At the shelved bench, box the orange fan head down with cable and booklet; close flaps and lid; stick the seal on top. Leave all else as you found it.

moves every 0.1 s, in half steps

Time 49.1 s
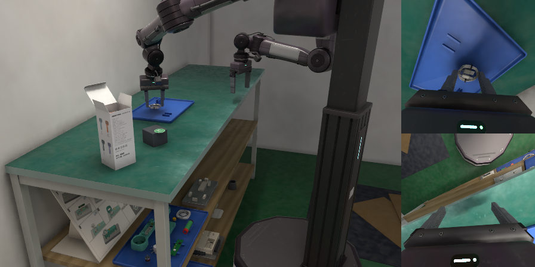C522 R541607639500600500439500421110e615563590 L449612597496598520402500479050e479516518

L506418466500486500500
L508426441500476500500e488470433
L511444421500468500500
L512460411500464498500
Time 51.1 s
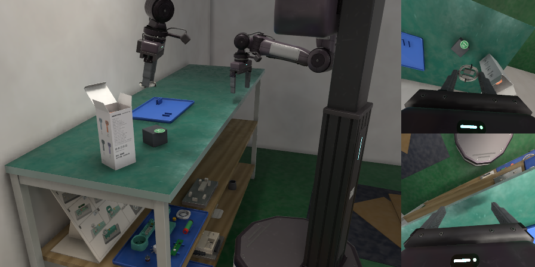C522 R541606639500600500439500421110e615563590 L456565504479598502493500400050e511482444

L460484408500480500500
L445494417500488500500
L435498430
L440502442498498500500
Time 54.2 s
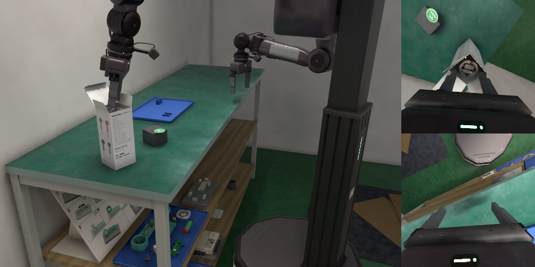C522 R541607639500600500439500421110e614564590 L437572480479598499504500400054e512481444

L504434502
L504444502
L502462500
L502482500
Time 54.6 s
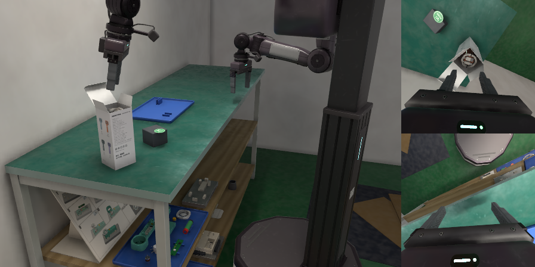C522 R541607639500600500439500421110e614564590 L437561480479598499504500400054e514480443

hold
hold
hold
hold
B500500505
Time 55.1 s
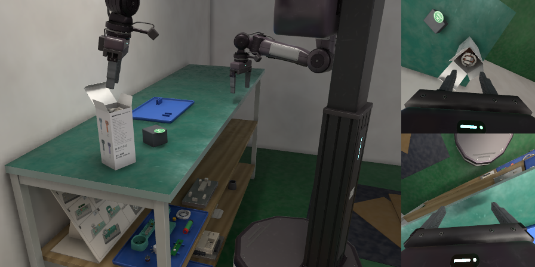C522 R541606639500600500439500421110e614564590 L437560480479598499504500400054e514480443

B500500515
B500501526
B500501536
B501502545
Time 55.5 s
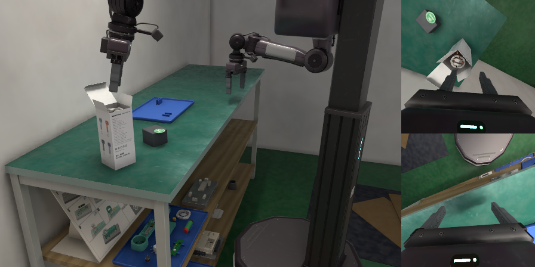C522 R534607634500600500445500417110e611564591 L442560468479598497512500401054e521480437

B501502553
B500502560
B500502567
L504496502 B501502572
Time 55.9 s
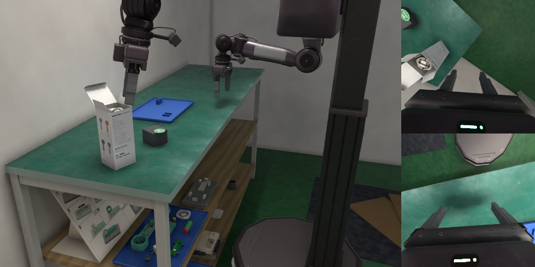C522 R518607621500600500461500408110e601564592 L457560441480598494529500404054e541480424

B501502575
B500502577
B500503578
B501503577
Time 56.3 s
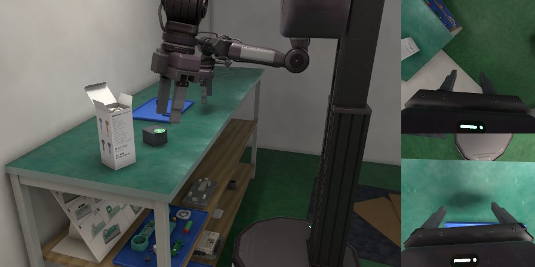C522 R503607602500600500480500402110e589564591 L481560414482598490548500413054e569480414

B501502575
B500502571
B500502567
B500502560
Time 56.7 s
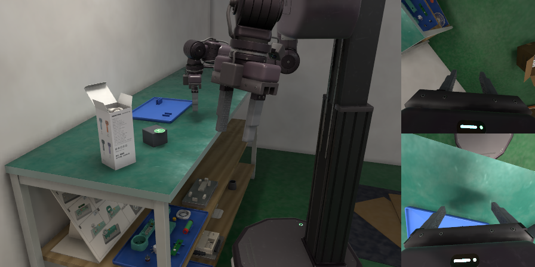C522 R491607579500600500503500400110e577564587 L512560390485598486567500426054e598480410

B501501553
B501501544
B500501535
B500501525
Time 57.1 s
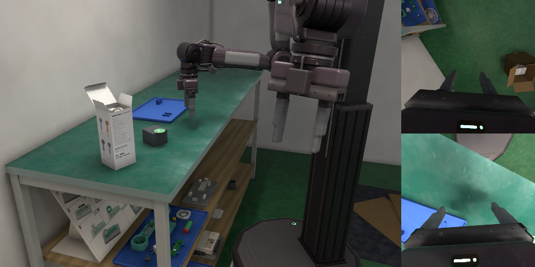C522 R486607561500600500520500402110e571564584 L538560378487598484578500438054e616480412

B500500514
hold
hold
hold
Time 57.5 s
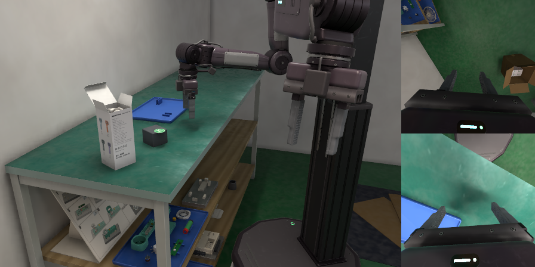C522 R486606558500600500522500402110e570564583 L542560376488598483580500440054e619480412

hold
hold
hold
hold
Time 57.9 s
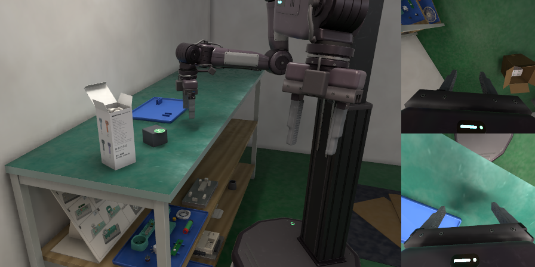C522 R486606558500600500522500402110e570564583 L542560376488598483580500440054e619480412

hold
R494492496498500502460 L491498513500506504540
R483484487498500506460 L477498523501512510540
R466472474497498512460 L462496536499520514540
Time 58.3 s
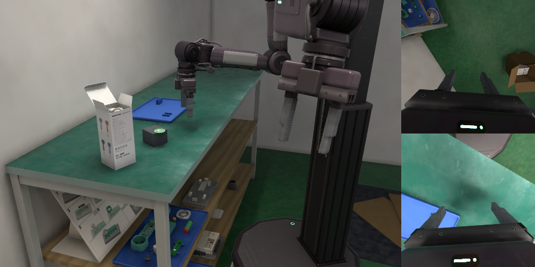C522 R483604556497600500522500402108e568564583 L538560380482597484576504435066e620479413

R452462463495498516500 L449496547499526520540
R439452452495498518460 L443496554501528522536
R432446446493498520460 L443496554501530522500
R432444446493498522460 L443496554502530524500
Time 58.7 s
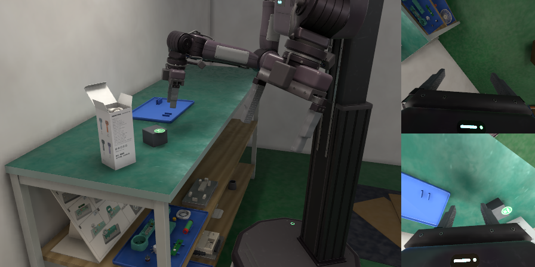C522 R469594545483598495524500403051e558563583 L526560391464593491558515420110e622479413

R432444446493500522460 L443494556502530524500
R432442446493498522460 L444494558499530522500
R433442448493498522470 L443494556499530522500
R433444448493498520500 L445496556502530524500
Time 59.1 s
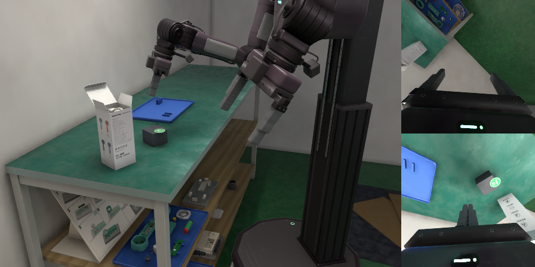C522 R453581532467594491525500403000e544561583 L513559403448585502535524409110e621480413

R432442446493498520500 L445496556502530524500
R432440446493498522500 L446494558501530522500
R434442446493498522500 L446494558501530522500
R434442446491498523500 L446494558500530524500
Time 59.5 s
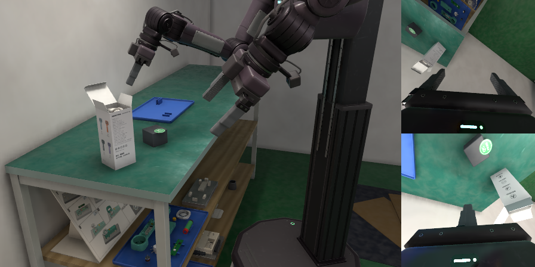C522 R438569520452587487526500403000e530555582 L500559415436575517509528404110e617482411

R433440448493498522500 L448494557500530524500
R433440448493498522500 L450492557501530522500
R435442448493498522500 L449494555501530522500
R441446452493498520500 L447494555502530524500
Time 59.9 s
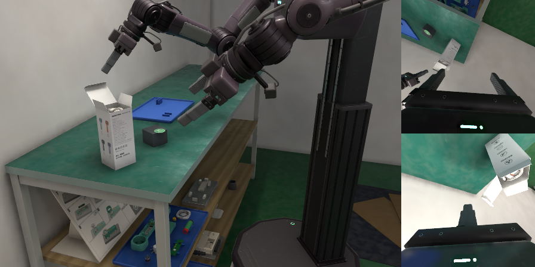C522 R424558509440578483527500404000e517545580 L490558426430565531485528405110e610486409

R449452457493498518500 L450494557501528522500
R466464470495498514500 L450492559499528522500
R481476483497498508500 L450492557500530524500
R492488495 L452492557502530524500
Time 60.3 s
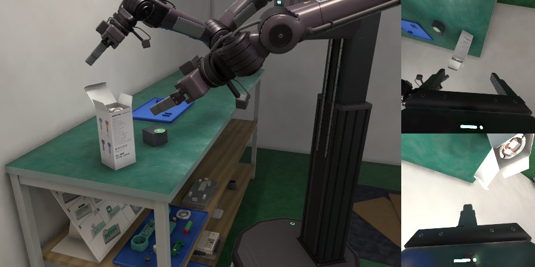C522 R415550502433571480528500404000e510538577 L477557440429550550456523413110e600492406

L452492557501530522500
L452494557499528522500
L452494557499528522500e428528503
L454494557501530522500e424526507
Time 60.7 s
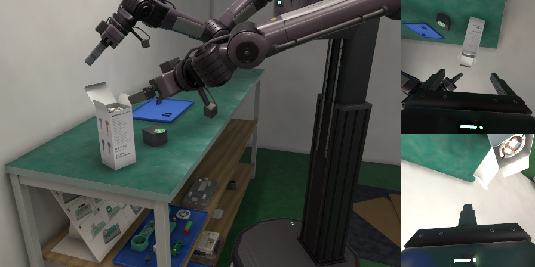C522 R415550502433571480529500404000e510538577 L467556450434540563437516424110e587499406

Re492490501 L452492557501530522500e425530513
L456496557499528522500
L457494553499528522500
L467494542501522516500
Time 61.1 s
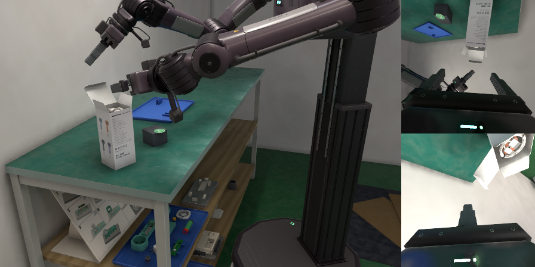C522 R415550502433571480529500404000e510538578 L455555463446528579418503443110e571505410

L478494529501514510500
L493498514500506506500
L500498506
hold
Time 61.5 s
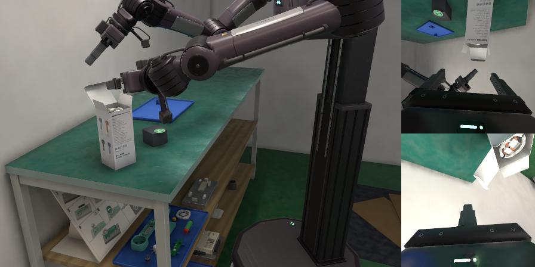C522 R415550502433571480529500404000e510538578 L453555466448526582416500446110e566506412

hold
hold
hold
R502496504
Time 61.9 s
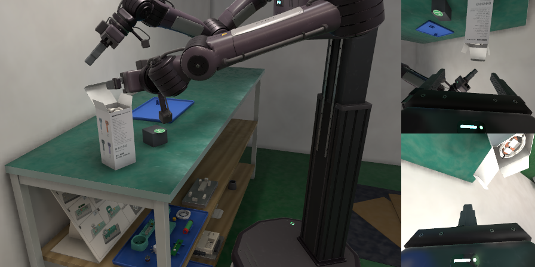C522 R415550502433571480529500404000e510538578 L453555466448526582416500446110e566506412

R504496506
hold
hold
hold
R502510500 L496508506
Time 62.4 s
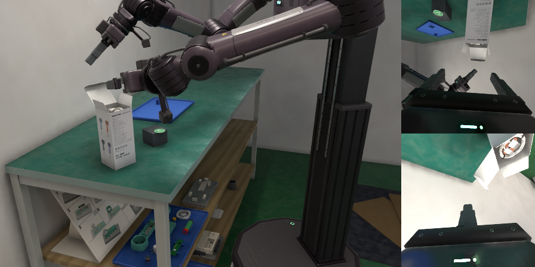C522 R415550502433571480529500404000e510538578 L453555466448526581416500446110e566506412

R502526498 L489520513
R504546496 L477536521
R504556494 L470546526
R504548496 L475540524
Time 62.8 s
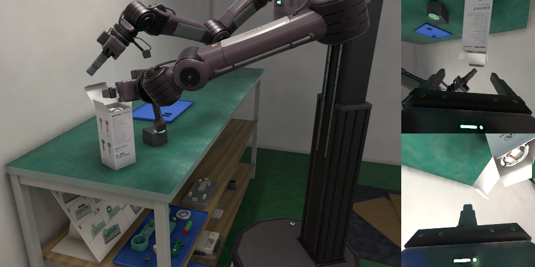C522 R415559500433571480529500404000e510539579 L448562469448526582416500446110e559511416

R504532496500498502500 L485528517498498500500
R506514498 L495512508
R506502502
hold
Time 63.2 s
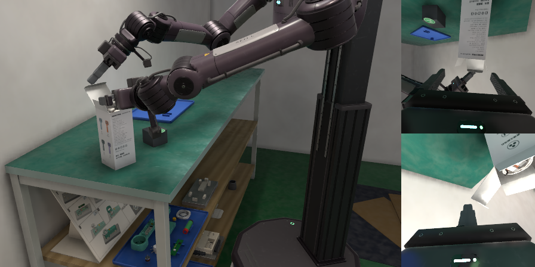C522 R416563500432570479529500404000e511540580 L446566471448526581416500446110e557513418

hold
L493502510
R500498502 L483506519
L476512528
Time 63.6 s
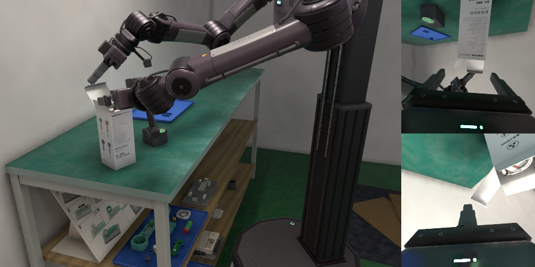C522 R416563500432570479529500404000e511540580 L444567473447526581416500446110e555514419

L470514534
L474512532
L481508523
L491504511
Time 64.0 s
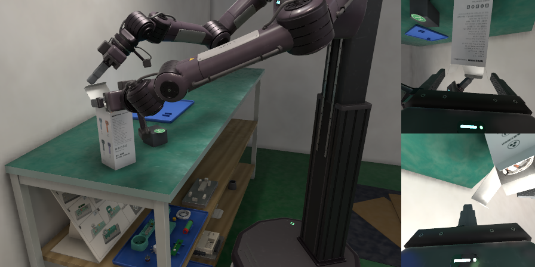C522 R416563500432571479529500404000e511540580 L439570479448526581416500446110e549516424

L500500504
hold
L502498502500500500460
L502498504500500500460
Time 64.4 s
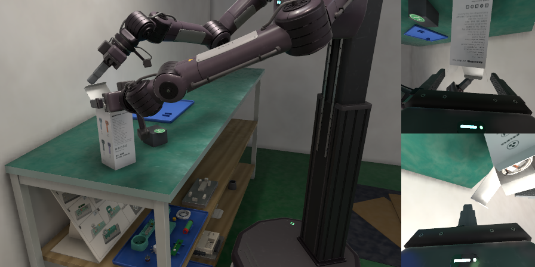C522 R416563499432570479529500404000e511540580 L438571479447526581416500446110e548517425

L502498504500500500460
L502498502500500500460
L502498502500500500490
L502496504500500500490
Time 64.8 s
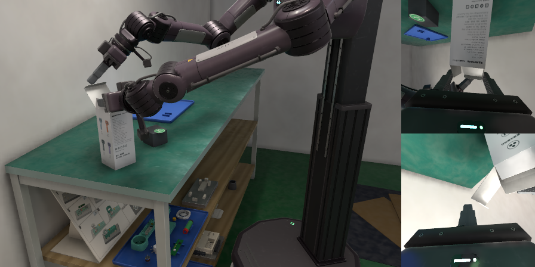C522 R416563500432570479529500404000e511540580 L438571479448526581416500446066e548517425

L502496504500500500464
hold
hold
hold
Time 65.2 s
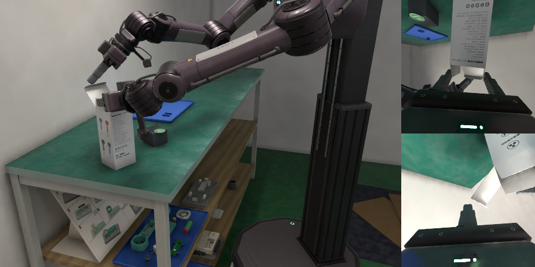C522 R416563500432570479529500404000e511540580 L438570479448526581416500446068e548517425

hold
hold
hold
hold
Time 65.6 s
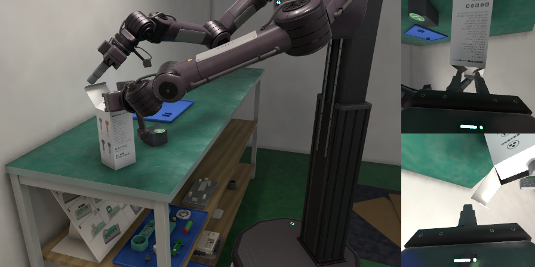C522 R416563500432570479529500404000e511540580 L438570479448526581416500446030e548517425

R502500504 L502500502
R504508502 L502504502
R506516500 L504510502
R514508493 L504512502
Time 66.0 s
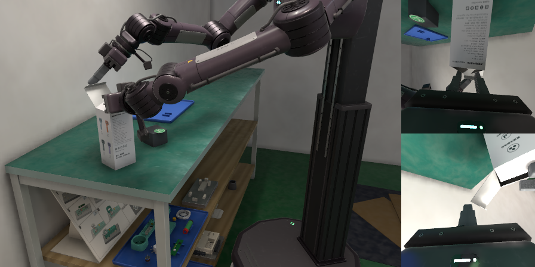C522 R416565499432570479529500404000e511540580 L438572479448526581416500446030e548517425

R521494487 L502510502
R523482483 L502504504
R523478484
R523478484 L502498504
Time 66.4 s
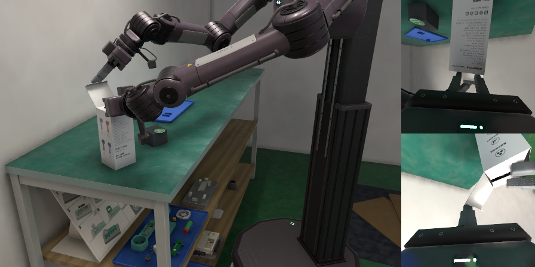C522 R420563495432570479529500404000e512540579 L438573479448526581416500446030e548518426

R523482483
R525486480
R527490480
R523494483
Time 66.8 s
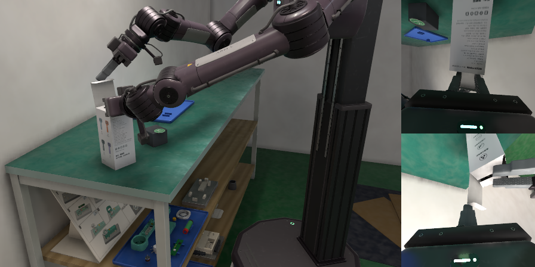C522 R426560491432571479529500404000e512540576 L438573479448526581416500446030e548518426

R519494487
R512496495
hold
hold
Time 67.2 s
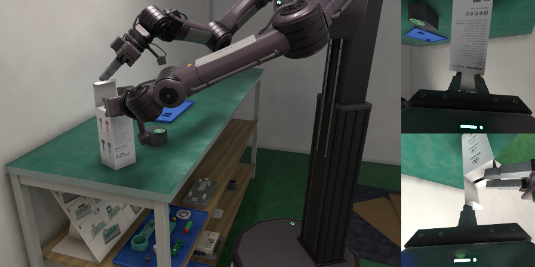C522 R428559488432570479529500404000e512540576 L438573479448526581416500446030e548518426

hold
hold
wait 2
R510502495
R517508489
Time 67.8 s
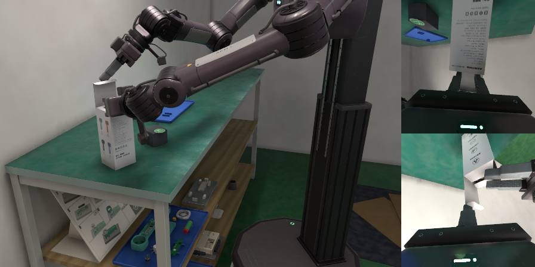C522 R428560488432570479529500404000e512540575 L438573479448526581416500446030e548518426

R523512483
R525514482 L504498502
R521510487 L510494495
R513506491 L517490489
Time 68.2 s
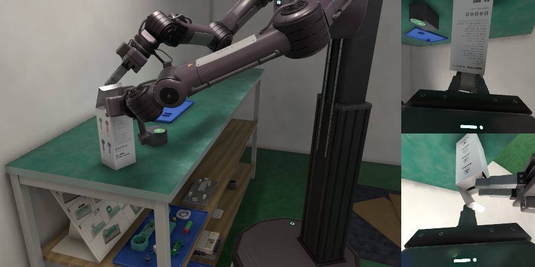C522 R433563484432570479529500404000e513540574 L438573479448526581416500446030e548518426

R512504493 L529490478
R510502495 L538490470
R512502495 L544484463
R512504493 L548480461
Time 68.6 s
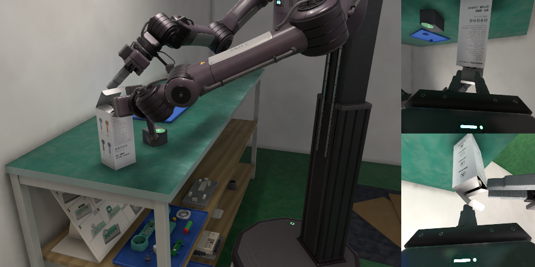C522 R434564482432570479529500404000e513540574 L444571473447526581416500446030e556516420

R515510491 L550478461e538476471
R517516489 L548476463
R517522489 L534480472
R515526489 L523486483
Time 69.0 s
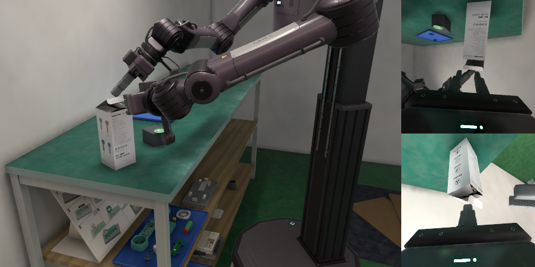C522 R437567479432570479529500404000e514541572 L454567464447526581416500445030e565511413

R512524493
R510520497
R506514500
R504508502
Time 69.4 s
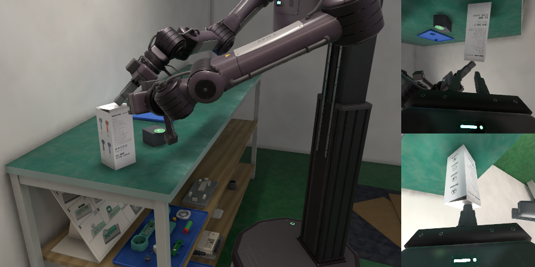C522 R440573478432571479529500404000e514541572 L456566462448526581416500446030e566510413

R504504502
R504506502
R502506502
R502504502 L502498502
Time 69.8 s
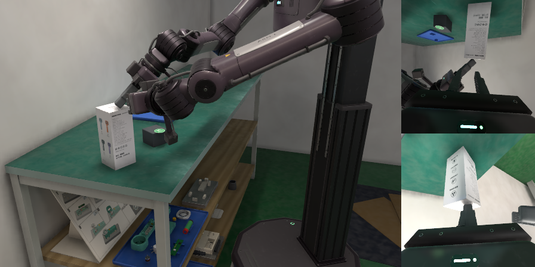C522 R440574477432570479529500404000e515541572 L456566462448526581416500446030e566510413

hold
hold
hold
R502492502 L505502510494502506496
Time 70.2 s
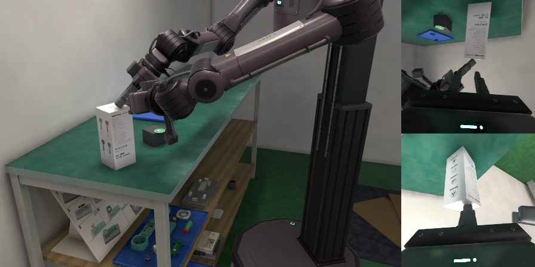C522 R440574477432570479529500404000e515541572 L456566462448526581416499446030e566510413

R504478504 L509506519487504513500
R506450504 L516510527481506519500
R511432509 L520514533476508526500
R520440531498492502500 L520514537474510528500
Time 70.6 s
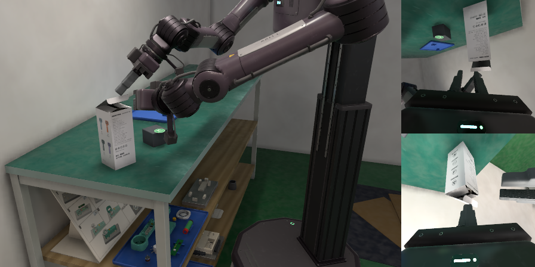C522 R442563478432570478530500405000e514541572 L459569468447530580415477452026e567509412

R528466554496486504500 L518514537476510526500
R531504570496482506500 L516516537476508526500
R531530576495478508500e532536600 L518516535474508526500
R533544576495476508500 L518516533474508526500
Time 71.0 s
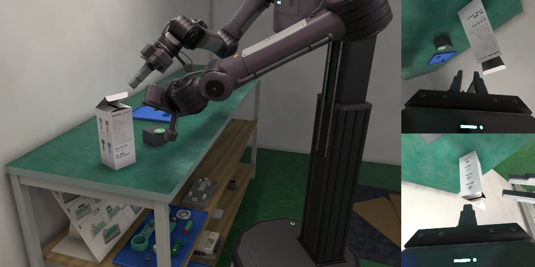C522 R447564491433566468542499409000e519549590 L463573475447534578418456463026e568508412

R535544576495476508500 L518514533476510528500
R535544576495476508500 L520516535476510526500
R533546576495476508500 L518516535476508526500
R533550574495478508500e540484600 L516516533474508526500
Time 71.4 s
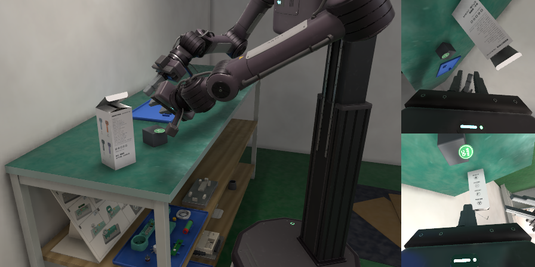C522 R456576510436560451560499420000e531552614 L467577483444537574429432481026e568508412

R530554568497478508500 L516516535474510526500
R519564551496482506500 L516514535476510528500
R506572530496488504500 L518516535476510528500
R497572508 L518516533476508526500
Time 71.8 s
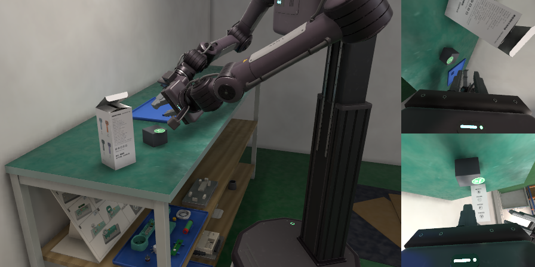C522 R459590519440556443569500428000e537548628 L470580490442540571444417501026e568509412

R492566495 L516514533476508526500e486502505
R493550490 L516518533474510526500
R496530494 L514522535476510526500
R500514498 L511536541478508525500
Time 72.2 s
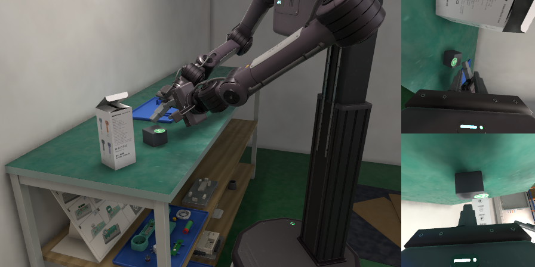C522 R457600517440556443569500428000e538550624 L473584496439541568460410518026e565510413

L503552542479506523500
L492566537487504515500
L484568529494502506500
L485552521
